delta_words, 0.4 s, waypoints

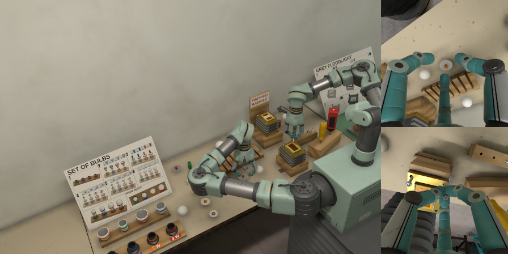R 365 1185 1313, 0 100 0, 98 0 19, 0, tips 0 -6 146, 7 5 146, -7 4 146. L 106 1195 1114, 0 100 0, -90 0 -44, 38, tips 0 27 147, 23 -14 147, -24 -13 147. Base. Camera 1344, -7 63 77, 99 12 0

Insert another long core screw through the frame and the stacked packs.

R right 1 down 10 near 1t500504498i491496495m509497495 L right 0 tipaway 0t500500500i500500500m500500500 B500500500
